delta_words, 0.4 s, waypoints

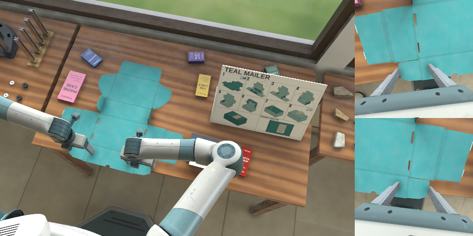R -165 1354 321, -3 100 1, 97 3 -26, 99. L -437 1354 391, 3 100 -1, 97 -3 -25, 99. Base. Camera 1368, 0 93 37, 100 0 0

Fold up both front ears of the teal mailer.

R left 13 up 19 away 3 tipaway 2 tipleft 6 close 3 L right 11 up 19 near 3 tipnear 2 cw 1 tipright 6 close 2 B500500500
